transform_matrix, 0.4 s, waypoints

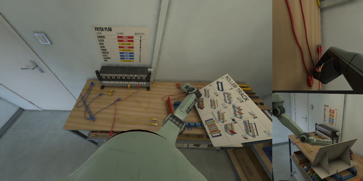R 732 -497 17, 32 -62 -72, 89 46 0, 0, tips 19 43 148, 21 72 150, 8 52 86, -13 48 77. Base. Head 2 51. Camera 106 3 769, 63 3 -78, 4 -100 0
matrix: -0.327 0.889 0.322 0.732 0.640 0.459 -0.616 -0.497 -0.695 0.005 -0.719 0.017; gripper: 0.000; thumb: 0.019 0.043 0.148; index: 0.021 0.072 0.150; middle: 0.008 0.052 0.086; ring: -0.013 0.048 0.077
base: 0.000 0.000 0.000
head: 0.042 0.890

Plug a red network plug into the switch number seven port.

matrix: -0.331 0.889 0.317 0.731 0.641 0.458 -0.615 -0.497 -0.692 -0.001 -0.722 0.018; thumb: 0.024 0.072 0.136; index: 0.027 0.042 0.137; middle: 0.008 0.052 0.080; ring: -0.013 0.049 0.072
